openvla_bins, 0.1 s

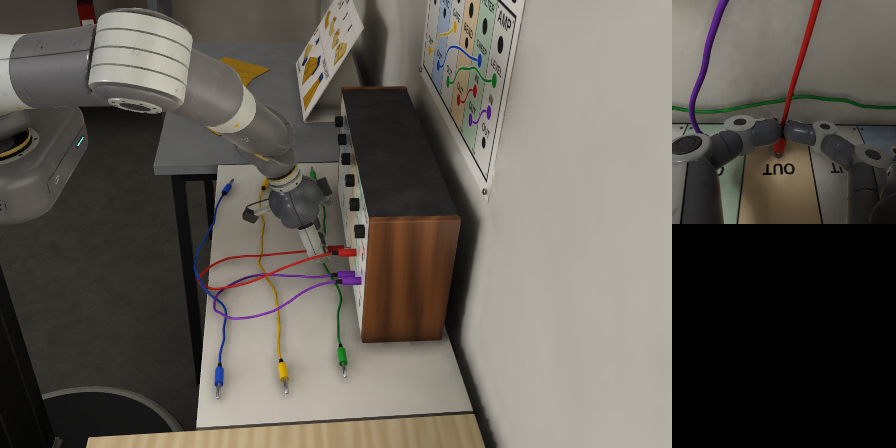R -27 48 1324, 34 70 62, -12 -63 77, 1, tips 0 -15 158, 30 125 157, 0 10 161, -30 125 157. Camera 835, 3 -82 -57

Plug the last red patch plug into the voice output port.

130 128 128 126 128 128 0 128 131 126 128 125 131 128 122 124 128 126 130
